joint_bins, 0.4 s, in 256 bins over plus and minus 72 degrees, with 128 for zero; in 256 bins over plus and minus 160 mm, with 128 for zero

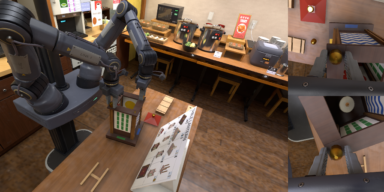R joints -16 29 23 108 -31 61 -27, 374 -32 253, 0 0 -100, 99 -12 0, 31. L joints -5 33 18 94 -31 65 45, 472 113 252, 0 0 -100, 14 -99 0, 31. Torso joints 584. Base. Camera 733 -510 772, -30 74 -61, 89 45 11

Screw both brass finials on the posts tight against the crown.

143 132 148 128 118 133 51 73 115 126 110 128 138 125 206 73 127 128 128 128
